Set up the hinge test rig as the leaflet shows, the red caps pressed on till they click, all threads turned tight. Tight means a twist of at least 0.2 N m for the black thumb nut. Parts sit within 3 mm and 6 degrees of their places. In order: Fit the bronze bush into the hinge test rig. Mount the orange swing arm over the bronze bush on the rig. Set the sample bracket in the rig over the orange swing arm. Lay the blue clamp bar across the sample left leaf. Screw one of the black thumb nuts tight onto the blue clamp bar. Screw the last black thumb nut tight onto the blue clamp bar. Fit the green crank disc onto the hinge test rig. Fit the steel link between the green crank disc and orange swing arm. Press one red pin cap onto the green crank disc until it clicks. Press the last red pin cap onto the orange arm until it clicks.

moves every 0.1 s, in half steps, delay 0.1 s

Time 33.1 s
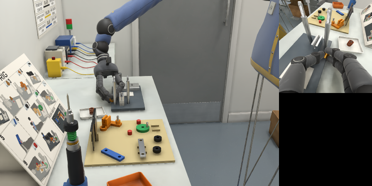C522 R471621540525565429406498465001t500486676i515507677m485514678e538513656

R492484501
R486484502503500500500
R486488502508500503500
R490492503515500506500
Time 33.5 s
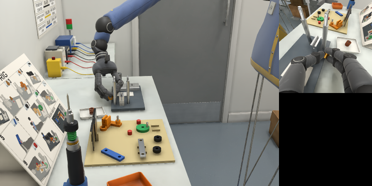C522 R469618541525566430406498465001t500486676i515507677m485514678e537510655

R493494502523500510500
R490494503529500512500
R489496504533500512500
R486496505535500513500e471448466
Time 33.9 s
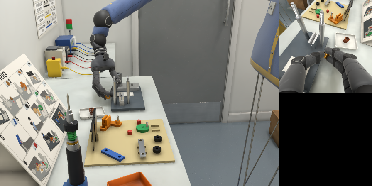C522 R466618542520579442407497465001t500486676i515507677m485514678e533502651

R486498505538500516500
R486498505541500515500
R485500506542500517500
R482500507542500517500e459452432
